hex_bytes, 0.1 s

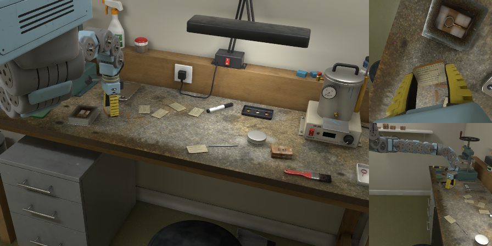R -266 772 1385, -4 100 -3, -45 1 89, 64. Base. Camera 824, 2 51 86, 100 -4 0

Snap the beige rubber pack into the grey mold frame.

8FC8908157F881396A7A0800800800
